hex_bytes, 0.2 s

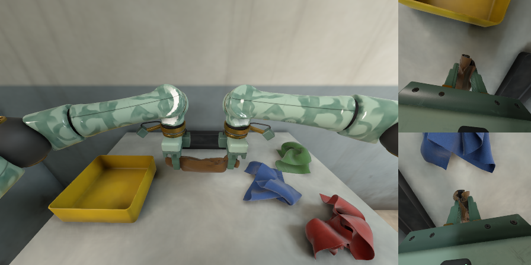R 103 319 324, 0 100 4, -4 4 -100, 16. L -73 319 328, 0 100 3, 4 -3 100, 28. Base. Head 0 32. Camera 1243, 0 52 85, 100 0 0

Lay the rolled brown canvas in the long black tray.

800800800800800800F06800800800800800800D498637C9800800800
